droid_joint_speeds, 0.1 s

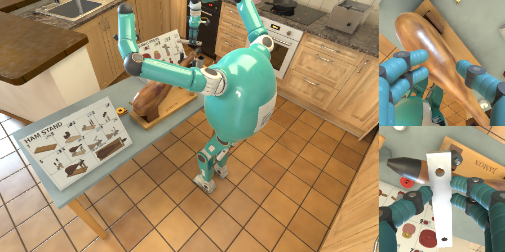R joints 130 47 -81 99 -52 91 142, 345 -16 1190, -2 0 -100, -47 88 1, 19, tips 0 -19 145, 12 17 146, -12 17 146. L joints 102 78 -67 88 -72 109 -8, 455 333 1166, -3 -1 -100, 71 -70 -1, 32, tips 0 25 145, 12 -24 146, -12 -23 147. Torso joints 483. Base. Camera -448 884 1788, 44 -50 -75, -72 -69 5

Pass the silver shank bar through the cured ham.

[0.20, -0.47, -0.27, -0.21, 0.09, -0.33, 1.36, 0.97, 0.000, 0.000, 0.000, 0.000, 0.000, 0.000, 0.000, 0.000, 0.000, 0.00, -0.01, 0.00, -0.01, 0.00, 0.00, 0.00, 0.74, 0.000, 0.000, 0.000, 0.000, 0.000, 0.000, 0.000, 0.000, 0.000, 0.000, 0.000, 0.000, 0.00]
